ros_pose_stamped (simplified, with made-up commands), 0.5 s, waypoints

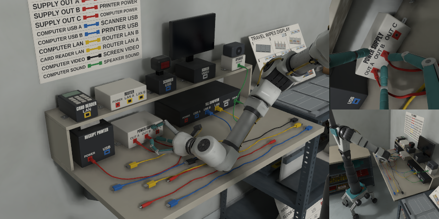R 641 -338 892, 86 -45 -24, -21 12 -97, 33, tips 0 -38 200, 13 7 200, -13 8 200. Base. Camera 107 860 1621, 35 -84 -42, -93 -38 -1
pose: {position: {x: 0.6409, y: -0.3381, z: 0.8922}, orientation: {x: -0.406, y: 0.675, z: -0.527, w: 0.319}}
gripper: {position: 0.0334}
thumb: {thumb_x: 0.0000, thumb_y: -0.0384, thumb_z: 0.1998}
index: {index_x: 0.0135, index_y: 0.0074, index_z: 0.1998}
middle: {middle_x: -0.0134, middle_y: 0.0079, middle_z: 0.1999}
base: {forward: 0.0000, left: 0.0000, turn_left: 0.000}

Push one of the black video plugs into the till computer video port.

pose: {position: {x: 0.5165, y: -0.3729, z: 0.9192}, orientation: {x: -0.342, y: 0.773, z: -0.486, w: 0.221}}
gripper: {position: 0.0335}
thumb: {thumb_x: 0.0000, thumb_y: -0.0387, thumb_z: 0.1999}
index: {index_x: 0.0138, index_y: 0.0074, index_z: 0.1999}
middle: {middle_x: -0.0142, middle_y: 0.0076, middle_z: 0.2000}
base: {forward: 0.0000, left: 0.0001, turn_left: 0.000}
